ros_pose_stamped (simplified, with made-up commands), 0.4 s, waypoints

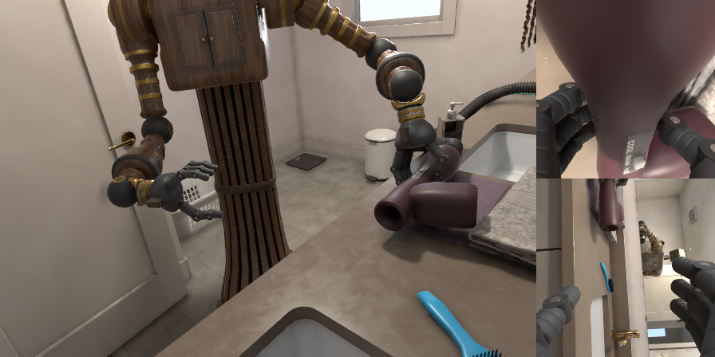R 568 14 121, 25 97 0, 0 0 100, 88, tips 0 -54 145, 23 52 147, 0 52 147, -23 52 146. L 517 507 64, 46 6 -88, 63 68 38, 45, tips 0 32 144, 23 -29 146, 0 -31 146, -23 -33 147. Camera 1273 198 478, -90 -7 -43, -1 99 -13
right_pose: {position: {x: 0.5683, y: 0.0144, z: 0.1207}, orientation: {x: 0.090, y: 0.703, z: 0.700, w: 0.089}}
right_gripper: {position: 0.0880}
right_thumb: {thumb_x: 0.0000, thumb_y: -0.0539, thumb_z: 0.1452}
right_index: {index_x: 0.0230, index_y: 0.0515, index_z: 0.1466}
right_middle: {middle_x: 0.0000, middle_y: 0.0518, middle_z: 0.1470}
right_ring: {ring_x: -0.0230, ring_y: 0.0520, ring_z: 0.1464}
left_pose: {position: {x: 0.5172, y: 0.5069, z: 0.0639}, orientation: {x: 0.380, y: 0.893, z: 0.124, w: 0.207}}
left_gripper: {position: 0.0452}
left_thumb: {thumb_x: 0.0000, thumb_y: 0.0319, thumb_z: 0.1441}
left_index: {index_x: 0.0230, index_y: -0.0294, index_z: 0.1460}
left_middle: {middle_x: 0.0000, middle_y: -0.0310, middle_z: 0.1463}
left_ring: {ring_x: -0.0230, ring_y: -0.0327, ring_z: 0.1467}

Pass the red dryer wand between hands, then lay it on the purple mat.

right_pose: {position: {x: 0.5678, y: 0.0142, z: 0.1210}, orientation: {x: 0.089, y: 0.702, z: 0.701, w: 0.089}}
right_gripper: {position: 0.0885}
right_thumb: {thumb_x: 0.0000, thumb_y: -0.0543, thumb_z: 0.1454}
right_index: {index_x: 0.0230, index_y: 0.0519, index_z: 0.1466}
right_middle: {middle_x: 0.0000, middle_y: 0.0523, middle_z: 0.1465}
right_ring: {ring_x: -0.0230, ring_y: 0.0527, ring_z: 0.1463}
left_pose: {position: {x: 0.5148, y: 0.5172, z: 0.0627}, orientation: {x: 0.375, y: 0.894, z: 0.128, w: 0.208}}
left_gripper: {position: 0.0305}
left_thumb: {thumb_x: 0.0000, thumb_y: 0.0025, thumb_z: 0.1337}
left_index: {index_x: 0.0230, index_y: -0.0136, index_z: 0.1422}
left_middle: {middle_x: 0.0000, middle_y: -0.0123, middle_z: 0.1415}
left_ring: {ring_x: -0.0230, ring_y: -0.0120, ring_z: 0.1415}
